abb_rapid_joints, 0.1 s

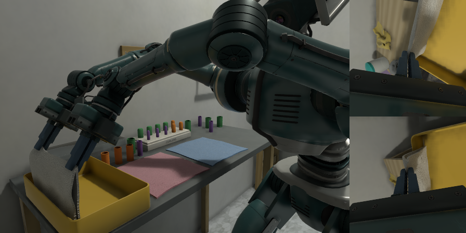R joints -63 144 48 76 -65 36 94, 667 -233 149, 55 25 -79, -72 -34 -61, 4. L joints 113 -13 -119 63 -92 76 9, 586 -58 148, 55 25 -79, -72 -33 -61, 4. Torso joints 289. Base. Camera 561 457 345, -37 -91 -20, -93 38 -2
T_ROB_R: MoveAbsJ [-62.6,143.5,48.4,75.8,-64.8,36.1,94.0], vmax, fine, tool0;
T_ROB_R: g_MoveTo 4.3;
T_ROB_L: MoveAbsJ [112.8,-13.0,-119.3,62.5,-91.6,75.7,9.2], vmax, fine, tool0;
T_ROB_L: g_MoveTo 4.3;
Set_torso [288.6];
Set_base [0.0,0.0,0.0];

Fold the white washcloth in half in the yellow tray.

T_ROB_R: MoveAbsJ [-62.5,143.4,48.1,76.2,-65.2,35.6,94.2], vmax, fine, tool0;
T_ROB_R: g_MoveTo 0.0;
T_ROB_L: MoveAbsJ [112.8,-13.1,-119.4,62.6,-91.7,75.8,9.3], vmax, fine, tool0;
T_ROB_L: g_MoveTo 0.0;
Set_base [0.0,-0.1,0.0];
